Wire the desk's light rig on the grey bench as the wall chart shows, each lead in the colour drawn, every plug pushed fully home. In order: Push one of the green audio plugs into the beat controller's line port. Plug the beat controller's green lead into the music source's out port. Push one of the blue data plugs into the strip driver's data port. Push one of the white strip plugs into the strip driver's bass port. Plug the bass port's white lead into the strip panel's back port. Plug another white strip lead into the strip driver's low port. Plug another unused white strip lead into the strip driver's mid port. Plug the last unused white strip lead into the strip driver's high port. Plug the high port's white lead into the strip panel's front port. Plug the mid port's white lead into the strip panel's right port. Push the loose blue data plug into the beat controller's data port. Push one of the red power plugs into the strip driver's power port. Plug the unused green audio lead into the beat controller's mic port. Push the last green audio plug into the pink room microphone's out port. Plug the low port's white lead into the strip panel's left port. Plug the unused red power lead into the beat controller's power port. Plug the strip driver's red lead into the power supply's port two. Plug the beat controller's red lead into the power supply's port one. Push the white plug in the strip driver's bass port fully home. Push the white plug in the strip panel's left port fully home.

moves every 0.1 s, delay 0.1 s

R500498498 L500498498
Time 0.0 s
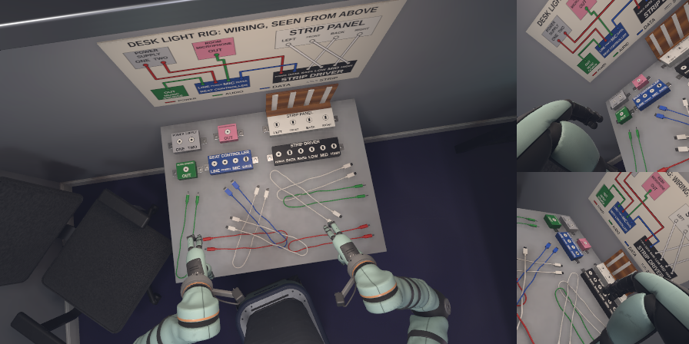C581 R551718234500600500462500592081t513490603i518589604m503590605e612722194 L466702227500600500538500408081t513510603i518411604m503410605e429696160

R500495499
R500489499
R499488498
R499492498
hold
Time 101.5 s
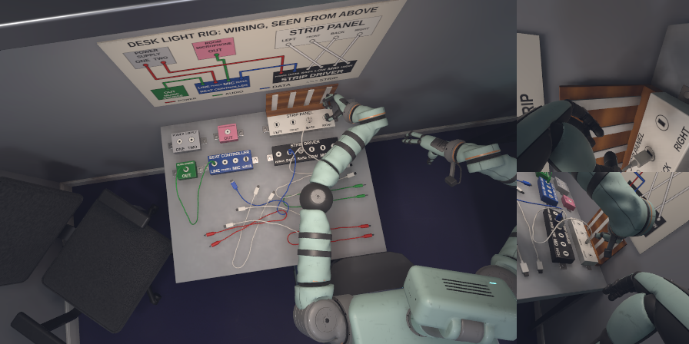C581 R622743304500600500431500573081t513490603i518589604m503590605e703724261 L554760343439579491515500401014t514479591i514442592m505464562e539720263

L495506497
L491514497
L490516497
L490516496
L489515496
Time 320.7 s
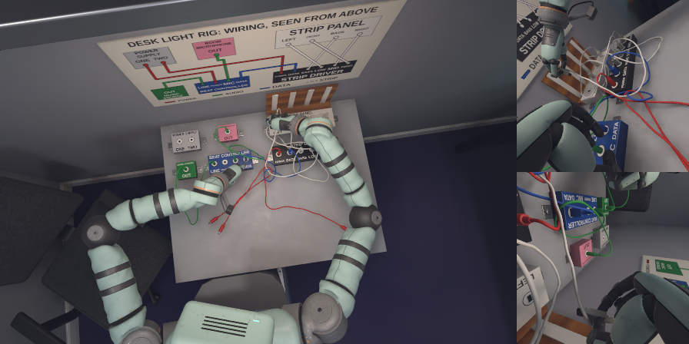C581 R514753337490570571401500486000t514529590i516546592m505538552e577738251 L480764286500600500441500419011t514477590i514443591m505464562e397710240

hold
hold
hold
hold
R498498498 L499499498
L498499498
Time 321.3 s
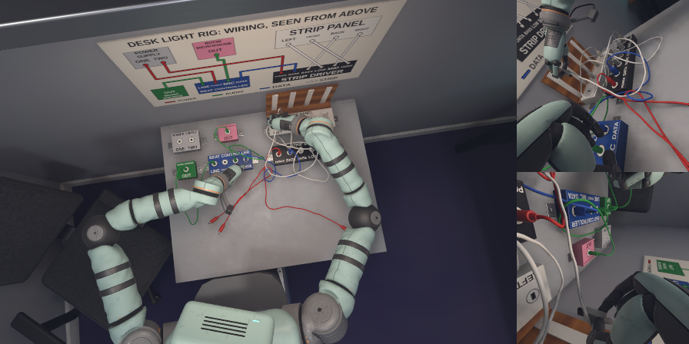C581 R514754337490570571401500486000t514529590i515546593m505538552e577738251 L480764286500600500441500419011t514477590i514443591m505464562e397710240

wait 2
R499498499
hold
R499501501
R499508505
R499516506501499501500t501508496i502492495
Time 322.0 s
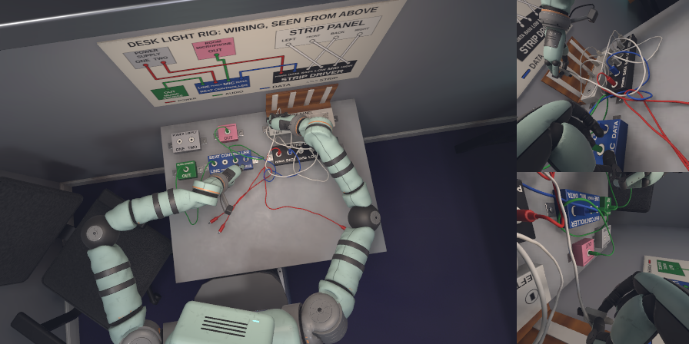C581 R514754338490570571401500486000t514529590i515546593m505538552e577739251 L480764286500600500441500419011t514477590i514443591m505464562e397710240

R500524504502499501500
R501526500
R501521497
R500515496
R500509496
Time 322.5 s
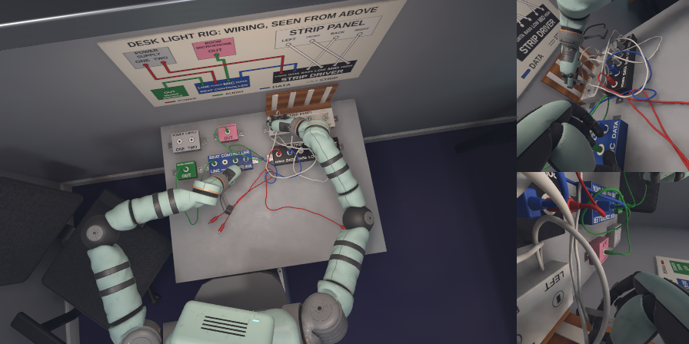C581 R514767340488568572401499485000t514529590i517546592m505538552e574745249 L480764286500600500441500419011t514477590i514443591m505464562e397710240

R500504497
hold
R499498498
hold
hold
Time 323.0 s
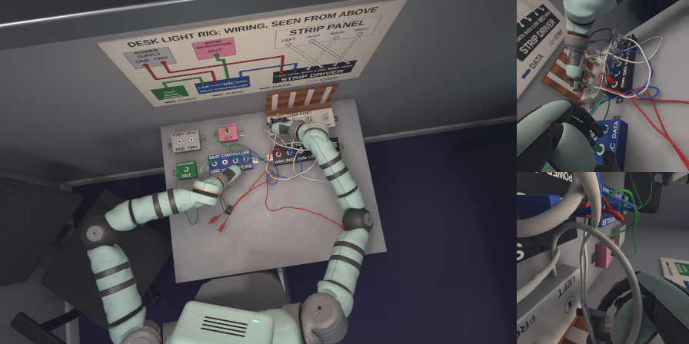C581 R514770339489568572401500485000t514529590i517546592m505538552e575747249 L480764286500600500441500419011t514477590i514443591m505464562e397710240

R498501497500501503500
R497503497500502505500
R498503497500502504500
R499502498
R499501499
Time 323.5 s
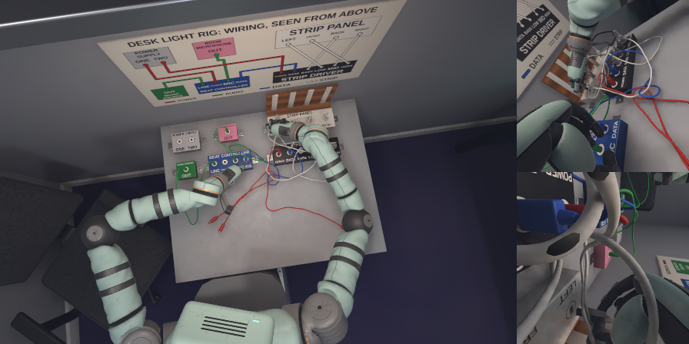C581 R514771338487568572401495487000t514529590i517546592m505538552e575749247 L480764286500600500441500419011t514477590i514443591m505464562e397710240

hold
Rt501509496i500491494
Rt502511495i501489493
Rt501508497i501492495
R500499498500499501500
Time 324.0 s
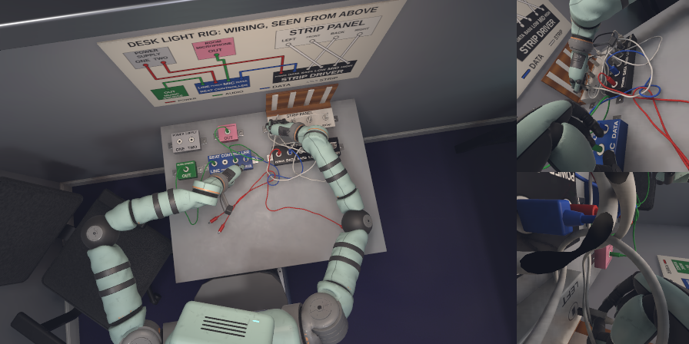C581 R514772339487568572401494487000t514529590i515546592m505538552e575750247 L480764286500600500441500419011t514477590i514443591m505464562e397710240

R500501498
R499503499500499501500
R499503499
Rt502509496i502491495
R500501499t502511495i502489494
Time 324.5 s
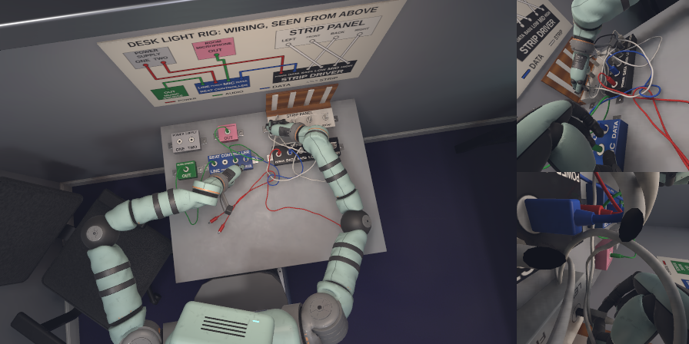C581 R513773338484568572401493485000t513529590i515547592m505538552e574751247 L480764286500600500441500419011t514477590i514443591m505464562e397710240

Rt503512494i503488492
Rt503513493i502486491
R500500499499500499500t504516491i503483488
R500500499493500498500t504518489i504482486
R501500500486500498500
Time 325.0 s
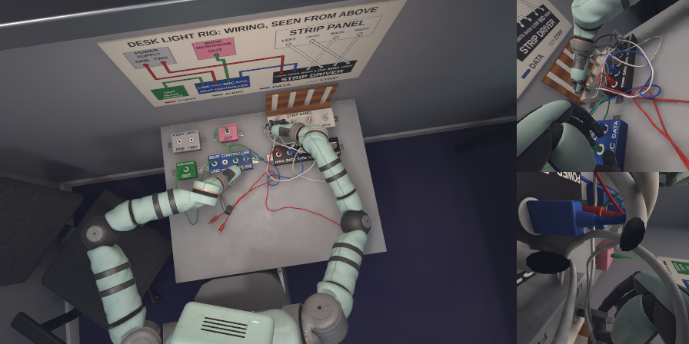C581 R513773338485569571401493485000t513530590i515547593m505538552e574750247 L480764286500600500441500419011t514477590i514443591m505464562e397710240

R501500501482500498500
R501501501481500497500
R501500500482500497500t504517491i503483488
R502499499483500497500t504512494i503487491
R502499498489500498500
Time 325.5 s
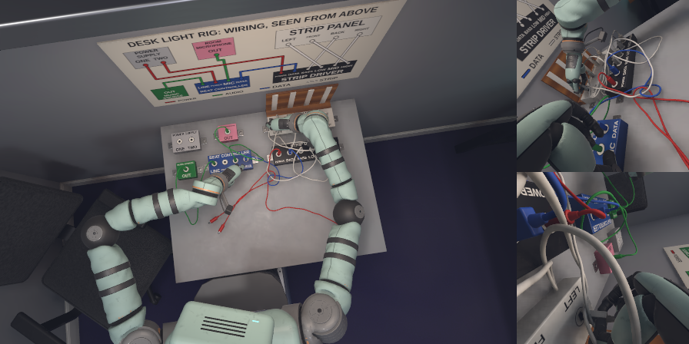C581 R514774338488588546401493487000t512530590i516547593m505538552e566741255 L479764286500600500441500419011t514477590i514443591m505464562e397710240

R501499498t504514493i503485490
Rt504516491i504483488
Rt504518490i504482487
Rt504518489i504481486
hold
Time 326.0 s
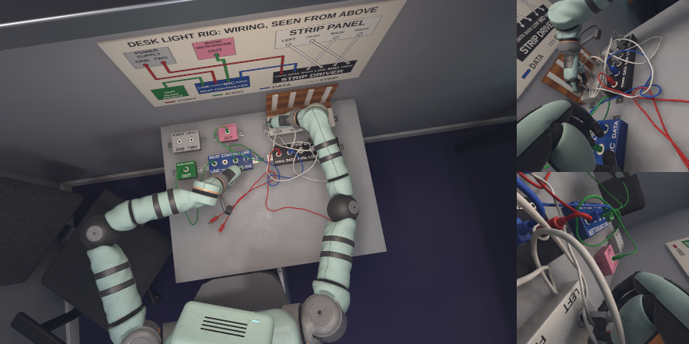C581 R514774338489592537401493488000t513530590i515547593m505538552e562738257 L480764286500600500441500419011t514477590i514443591m505464562e397710240

Rt505521486i505479483
R501501498502500500500t506526481i506475477
R501502497503500501500t506526480i506474476
R501503497503500502500t506527479i507474475
R501504498503500502500
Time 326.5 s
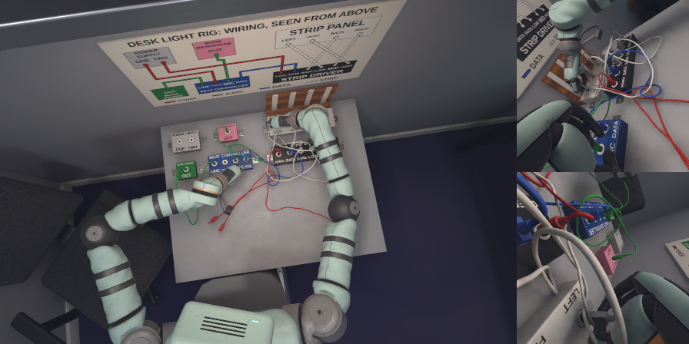C581 R514774338489591539401493488000t513530590i516547593m505538552e563739257 L479764286500600500441500419011t514477590i514443591m505464562e397710240

R502505498503500502500
R501506498503500501500
R501505498
R501506499
R501507499500500500500
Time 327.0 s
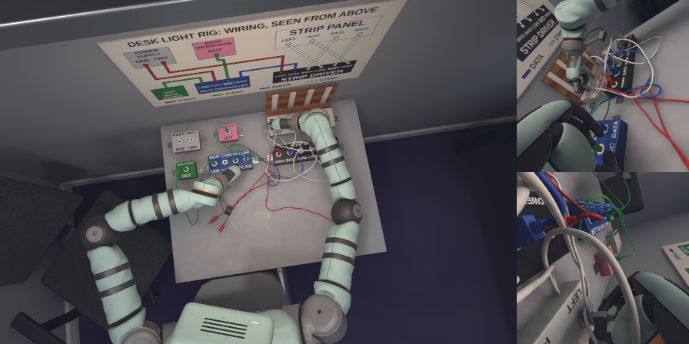C581 R514775338486589544401491487000t512531590i515547593m505538552e565741255 L479764286500600500441500419011t514477590i514443591m505464562e397710240

R501507499
R501507500
R501508500
hold
R501509500
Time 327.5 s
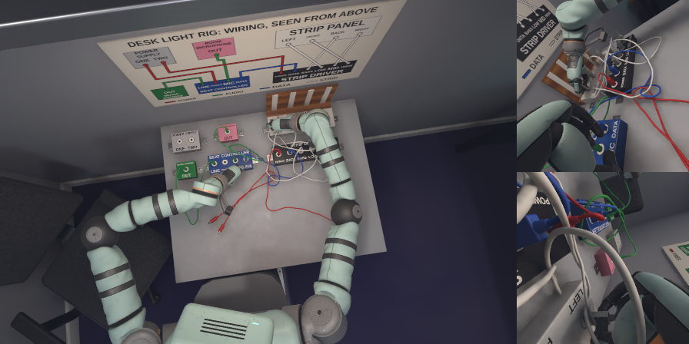C581 R514775337486589544401490488000t511532590i515548593m505538552e565742255 L479764285500600500441500419011t514477590i514443591m505464562e397710240

R501509500
R501510500
hold
R501510500
hold
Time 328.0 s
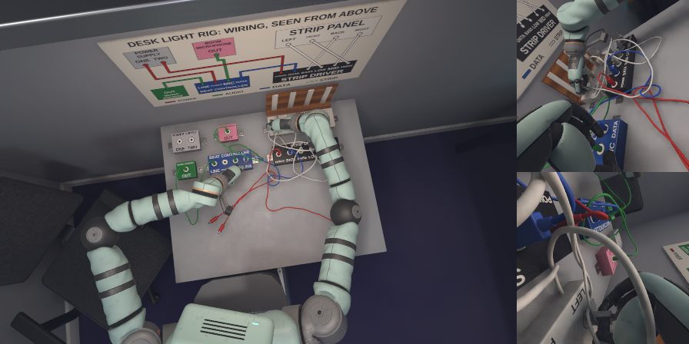C581 R514776338485589544401490488000t510533588i515549593m505538552e565742255 L479764285500600500441500419011t514477590i514443591m505464562e397710240

hold
R502510500500500502500
R502511500501500505500
R503511500501500505500
R503511499501500504500t509524483
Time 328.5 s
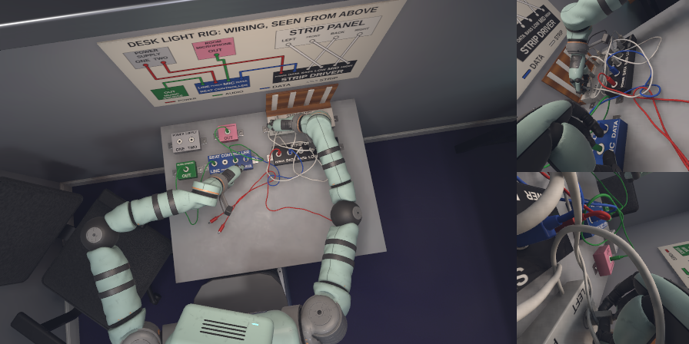C581 R514777338481587545402485488000t509533588i515549593m505538552e565743254 L479764285500600500441500419011t514477590i514443591m505464562e397710240

R502509500501500503500
hold
R501508500
hold
L499499500
R500503499t508517489i505478482m500499502 L495496499500496500500
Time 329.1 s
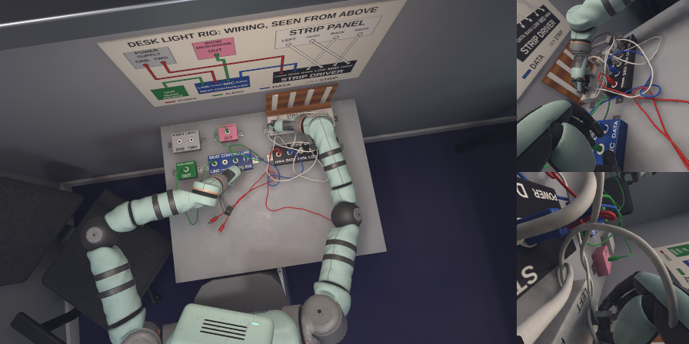C581 R515777337477586546403481487000t509533588i515549594m505538552e566745253 L479764285500600500441500419011t514477590i514443591m505464562e397710240

R499499498t506502499i502494493m500500505 L488493498500492500500
Rt505491503i499507498m500499509 L475487495500489500500
R500498498500500498500t505489503i499509498 L463480490500486500500
R499492497501500494500t503488503i498510500m500500507 L457477488500486500500
R497487497502500490500t502491500i499505500m500500506 L456478489499487501500
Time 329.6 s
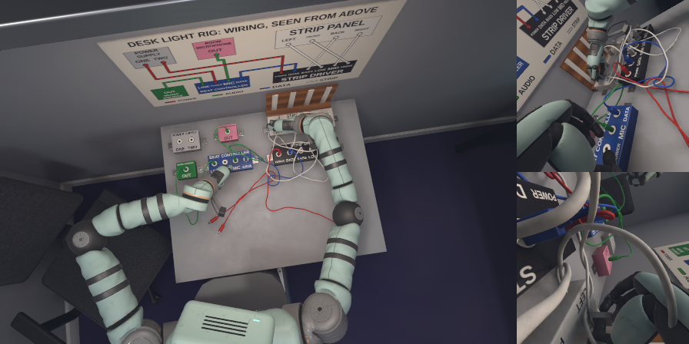C581 R515777337478586546402482488005t513527590i515553591m505536559e567745253 L469759284500600501455501411011t514477590i514443591m505464562e389705235

R497485497502500488500i500501500m500500503 L455480490499488501500
R498481496502500489500t500499499m500500501e500481505 L455480490500489501500
R496468491501500493500t499502500m500500499 L456480489499489500500
R494456485t499503500 L456481489499488500500
R491455478497501499500 L455483489499488501500
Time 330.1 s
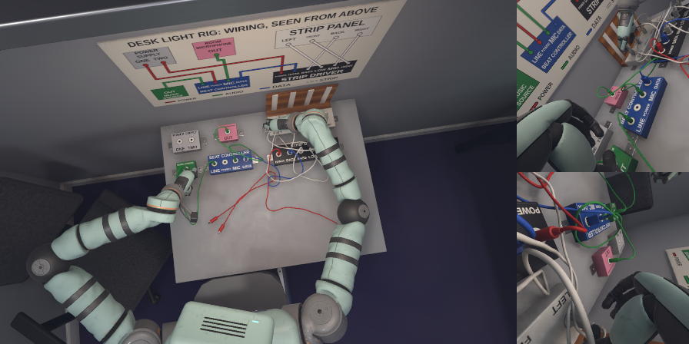C581 R514767336494587549401501487015t515519591i515557591m505537563e570737254 L445748278501600500476501403011t514477590i514443591m505464562e373696220

R487458473494503500500 L454483489499488501500
R483465468491505500500 L454484490500488500500
R480471462488507500500 L454487490500488501500
R478479458486508500500 L453492489499487501500
R477486457485508500500 L456498489499486500500
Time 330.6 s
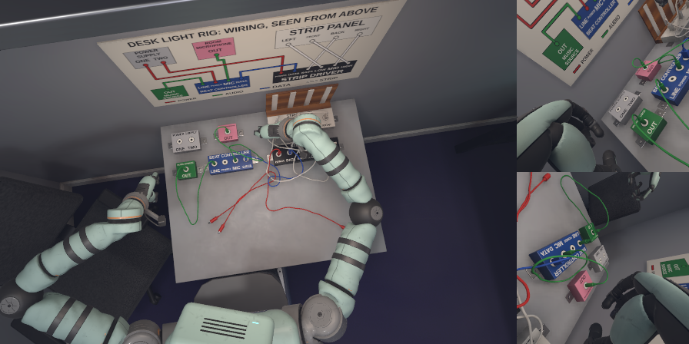C581 R506746320499592538400501495013t514521590i515557591m505536563e575726254 L420740273500600501499501400011t514477590i514443591m505464562e361692201

R476493456485509501500 L469506492500489500500
R476498455485509501500 L484512496500494501500
R477503455484509502500 L494509498
R477506456484509503500
R477510456484509503500
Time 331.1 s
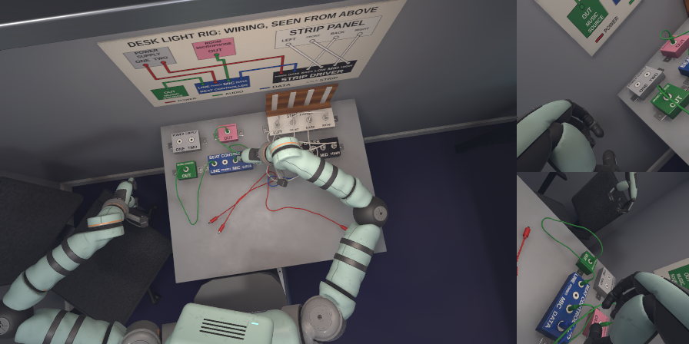C581 R493744295503599512401501513013t514522590i515557591m505536563e576720254 L405743270500600500515500401011t514477590i514443591m505464562e357693192

R479512459485508503500
R487507474491505503500
R496502491496501502500
hold
R500499499
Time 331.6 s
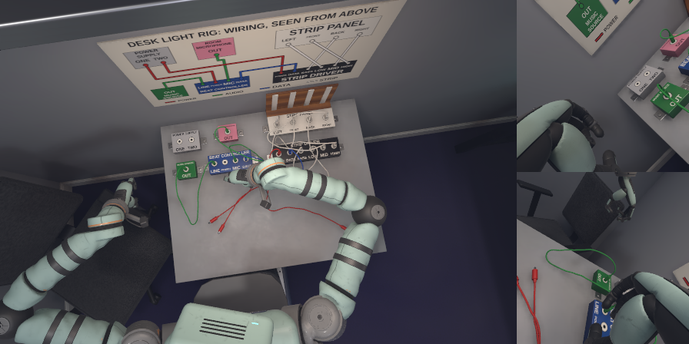C581 R485748279499600492403501524013t514522590i515557591m505536563e575721255 L405743270500600500515500401011t514477590i514443591m505464562e357693192

R500498499500500500500
hold
R501499499
hold
hold
R492508482495504502500
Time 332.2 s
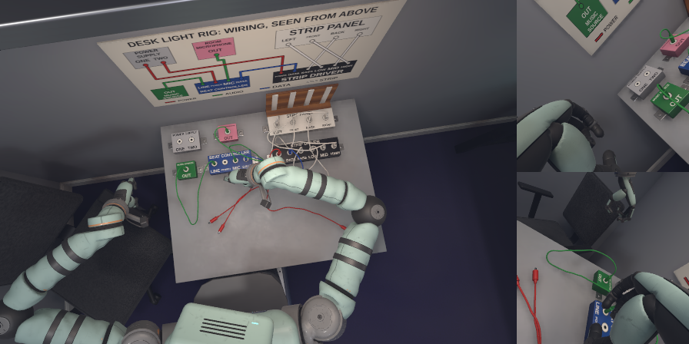C581 R485748279499600492403501523013t514522590i515557591m505536563e575721255 L405743270500600500515500401011t514477590i514443591m505464562e357693192

R483518465490508504500
R481522460487510505500 L501498499
R481524461486510505500
R482527463486509506500
R483531466487508506500
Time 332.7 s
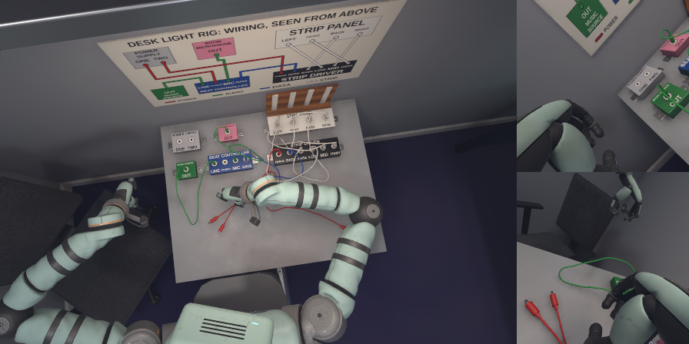C581 R476758263490596475407500537013t514522590i515557591m505536563e574727254 L405743270500600500515500401011t514477590i514443591m505464562e357693192

R485536469487508506500 L501499499
R488538474488508506500
R493533483493506505500
R497524491
R500512496
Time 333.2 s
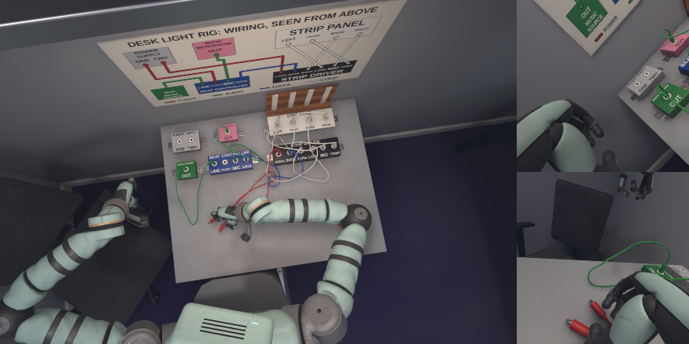C581 R468777248476587457413500550013t514522590i515557591m505536563e573745250 L405743270500600500515500401011t514477590i514443591m505464562e357693192

R501503499500500500500
hold
hold
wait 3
R502499500
hold
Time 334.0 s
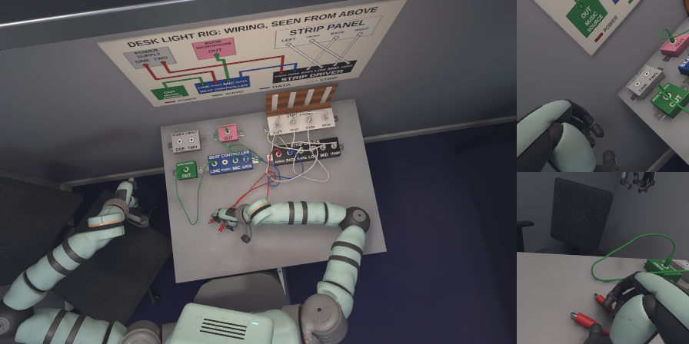C581 R468781247475587457413500550013t514522590i515557591m505536563e573748249 L406743270500600500515500401011t514477590i514443591m505464562e357693192

hold
hold
R498503496
R496508493
R496510492
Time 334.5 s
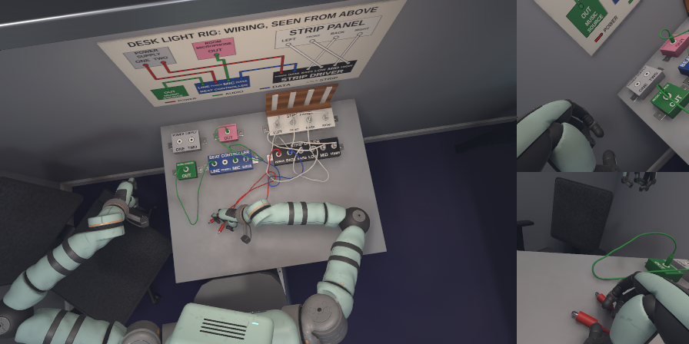C581 R468782246475587457413500550013t514522590i515557591m505536563e573748248 L406743270500600500515500401011t514477590i514443591m505464562e357693192

R497510493
R499508496
R500504498
R501501499
hold
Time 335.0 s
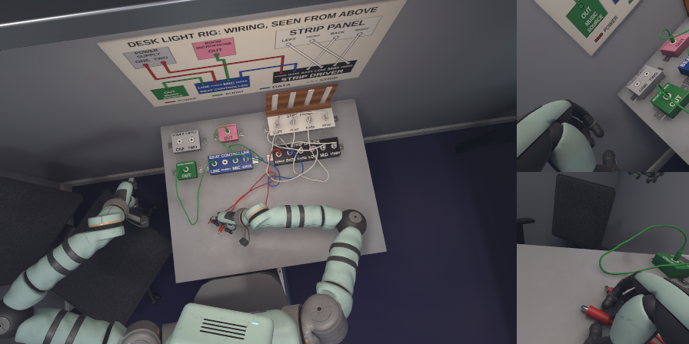C581 R466787244475587457413500550013t514522590i515557591m505536563e571752247 L406743270500600500515500401011t514477590i514443591m505464562e357693192

hold
hold
Rt500504500i500496500
hold
Ri500495500
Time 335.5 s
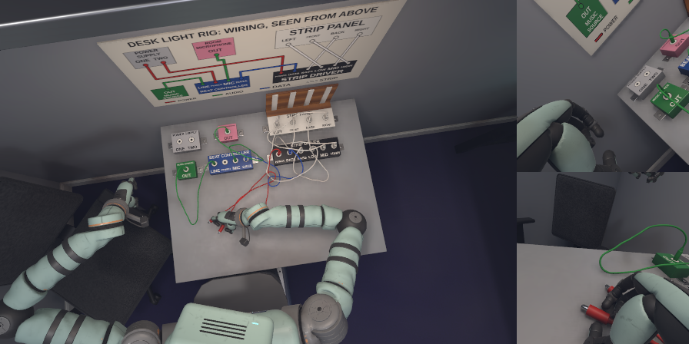C581 R466787244475587457413500550010t514523591i515555591m505536563e572753247 L405743270500600500515500401011t514477590i514443591m505464562e357693192

Rt500502500i500495500
Rt500502500
Rt500502500i500495500
Rt500502500i500495500
Rt500501500i500499500
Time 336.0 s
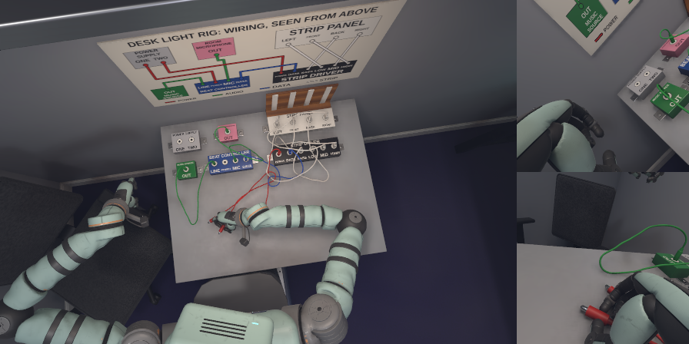C581 R466787244475587457413500550003t514527591i515549592m505536563e572753247 L405743270500600500515500401011t514477590i514443591m505464562e357693192

Rt500502498i500498498m500500499
Rt501506496i501494496m500500497
Rt501509495i502491495
Rt501508496m500500497
Rt501509496i502491496m500500497
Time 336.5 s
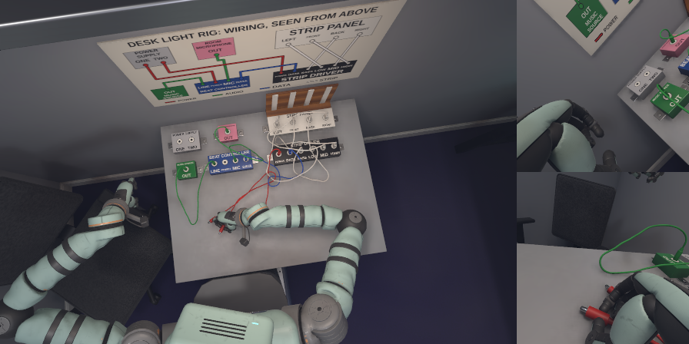C581 R466787244475587457413500550002t515528590i516548591m506536560e572753247 L405743270500600500515500401011t514477590i514443591m505464562e357693192

hold
Rm500500497
Ri500491495
hold
R500495499t502514493i500487492m500500498
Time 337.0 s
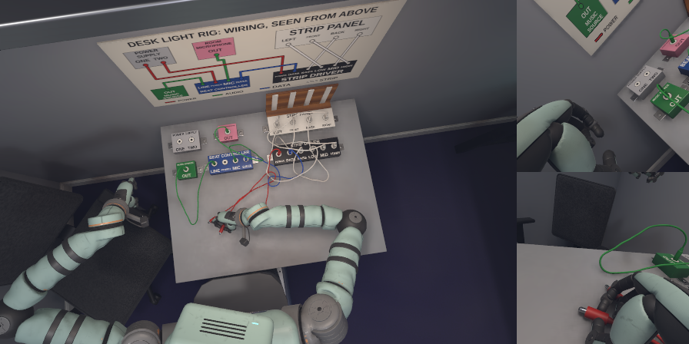C581 R466787244475587457413500550002t515528590i517547591m506537556e572753247 L405743270500600500515500401011t514477590i514443591m505464562e357693192

R501488500t502516491i501486490m500500498
R501480503503501498500t503517491i502485490
R501471507508504495500m500501498
R501468513512506493500
R501471520513506491500
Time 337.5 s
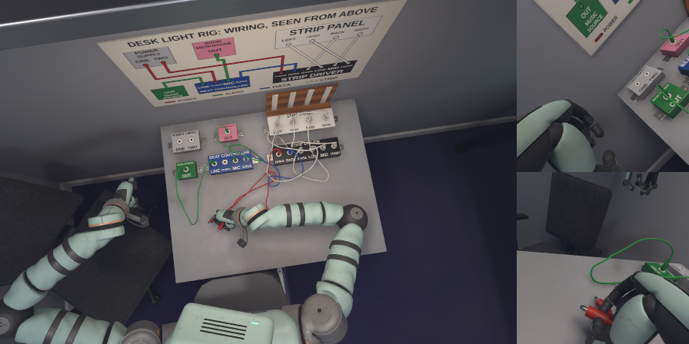C581 R467777247478591465416500554001t515528590i515547591m506537553e571746250 L406743270500600500515500401011t514477590i514443591m505464562e357693192

R502475526513507490500
R502478531514507490500
R502481534514506490500
R502483536513506490500
R502484538513507489500
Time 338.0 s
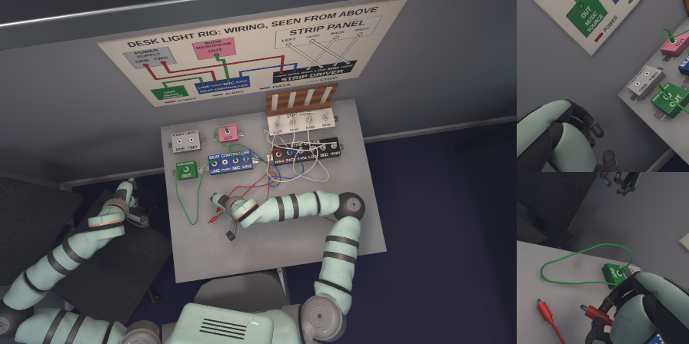C581 R468766265493599491423500564001t515528590i515547591m506538553e564730258 L405743270500600500515500401011t514477590i514443591m505464562e357693192

R502486538513507488500
R502488537513507488500
R502490537513507488500
R502492536512507488500
R502493534512506488500
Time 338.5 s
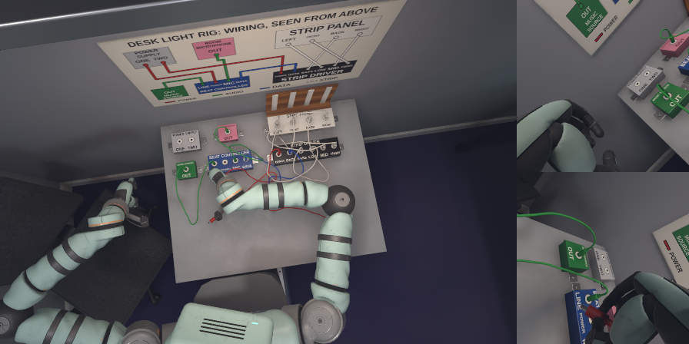C581 R469760287516598514432501574001t515528590i515547591m506538553e554719262 L405743270500600500515500401011t514477590i514443591m505464562e357693192

R502495532512506487500
R501496530511507487500
R501498527511507487500
R501501522511506486500
R501503517510506486500
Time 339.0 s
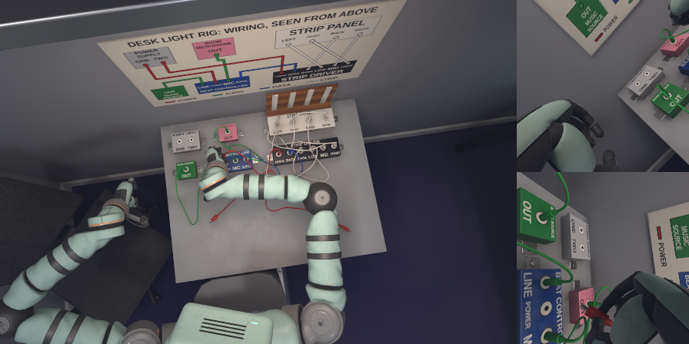C581 R471758305542586529442501582001t515528590i515547591m506538553e541715263 L405743270500600500515500401011t514477590i514443591m505464562e357693192

R501505511510507486500
R500507504509507486500
R499510497509506485500
R499513491508506485500
R499516486508507485500
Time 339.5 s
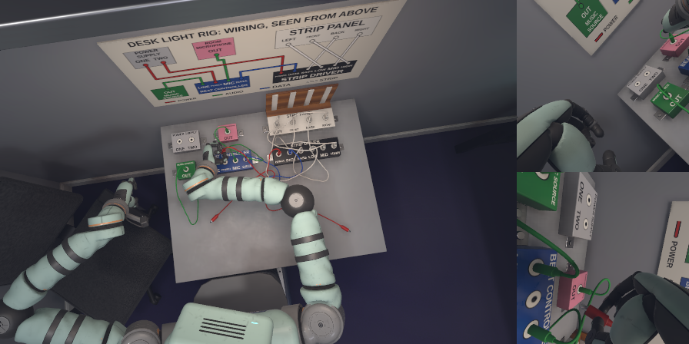C581 R471762308567565535453500588001t515528590i515547591m506538553e526716261 L405743270500600500515500401011t514477590i514443591m505464562e357693192

R499516485507505488500
R500515488504503492500
R501511492502502496500
hold
hold
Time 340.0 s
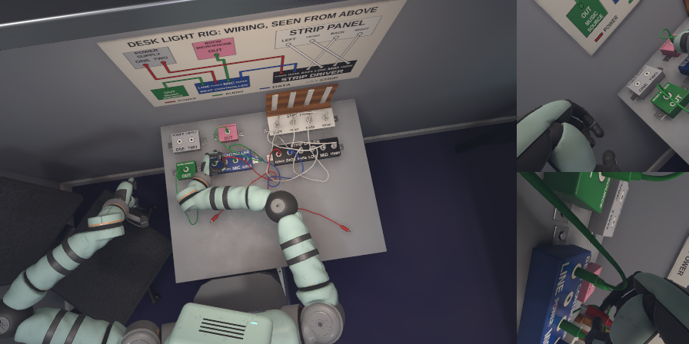C581 R471769303579550535460500592001t515528590i515547591m506538553e516723258 L405743270500600500515500401011t514477590i514443591m505464562e357693192

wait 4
R502499498
hold
hold
R501498499
R501498499500500499500
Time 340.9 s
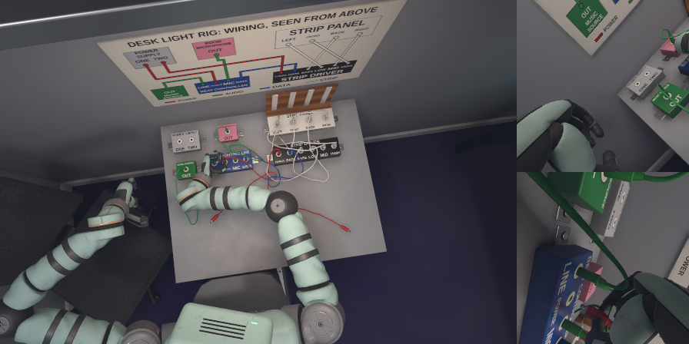C581 R471769303579550535460500592001t515528590i515547592m506538553e516723258 L405743270500600500515500401011t514477590i514443591m505464562e357693192

R500500499500500497500
R500503499501500496500
R500504499501500495500
R500504499501500495500
R500504499
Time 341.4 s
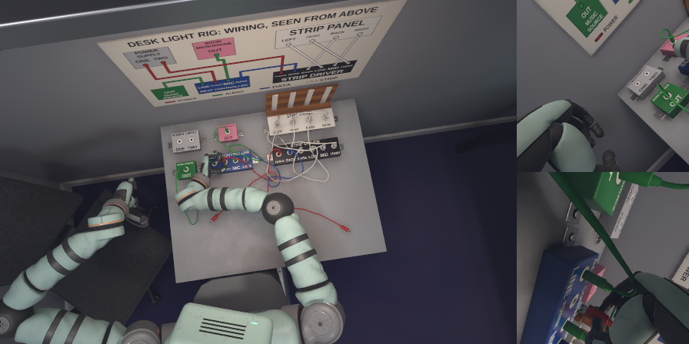C581 R470771303583544535460502592001t515528590i515547592m506538553e513725257 L405743270500600500515500401011t514477590i514443591m505464562e357693192

R501504499
R501504499
R501503499
Rt502516491i504484489
hold
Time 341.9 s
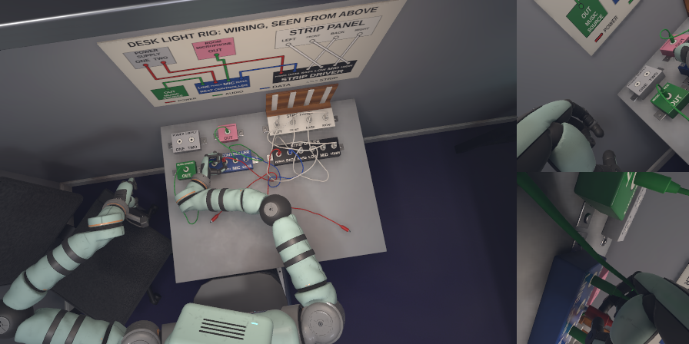C581 R470773303583543535460502592001t515528590i515547592m506538553e512727256 L405743270500600500515500401011t514477590i514443591m505464562e357693192

R502500499
hold
hold
R501500498
R502501498t502517490i504483488
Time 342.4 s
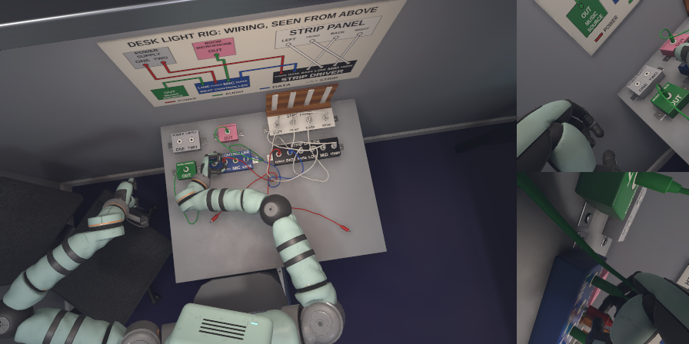C581 R470773303583543535460502592001t515528590i515547592m506538553e512727256 L405743270500600500515500401011t514477590i514443591m505464562e357693192

R502501498
R502502498
hold
hold
hold
